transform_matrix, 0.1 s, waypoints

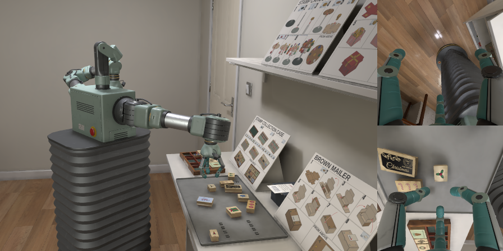R 339 -378 893, 1 0 -100, -45 89 0, 47, tips 0 -32 146, 27 16 146, -27 16 146. L 302 330 1114, 0 0 -100, 76 -65 0, 142, tips 0 82 147, 71 -41 147, -71 -41 147. Base. Camera -797 -1339 1507, 69 68 -25, 70 -71 2
right matrix: -0.894 -0.448 0.008 0.339 -0.448 0.894 0.002 -0.378 -0.008 -0.002 -1.000 0.893; gripper: 0.047; thumb: 0.000 -0.032 0.146; index: 0.027 0.016 0.146; middle: -0.027 0.016 0.146
left matrix: 0.647 0.763 0.001 0.302 0.763 -0.647 -0.005 0.330 -0.003 0.004 -1.000 1.114; gripper: 0.142; thumb: 0.000 0.082 0.147; index: 0.071 -0.041 0.147; middle: -0.071 -0.041 0.147
base: 0.000 0.000 0.000

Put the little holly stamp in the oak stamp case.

right matrix: -0.881 -0.472 0.002 0.316 -0.472 0.881 -0.004 -0.409 0.000 -0.005 -1.000 0.877
left matrix: 0.655 0.756 -0.004 0.303 0.756 -0.655 0.001 0.330 -0.002 -0.003 -1.000 1.114
